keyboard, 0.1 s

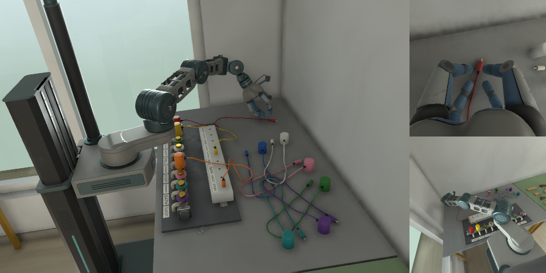R 224 746 1415, 50 83 -22, -72 27 -63, 37, tips 0 -28 157, 28 0 158, 0 28 157, -28 0 157. Base. Camera 782, -5 52 85, 100 10 0

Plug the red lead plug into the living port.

> f4 x6 thumb 0 1 0 index -2 0 0 middle 0 -1 0 ring 1 0 0
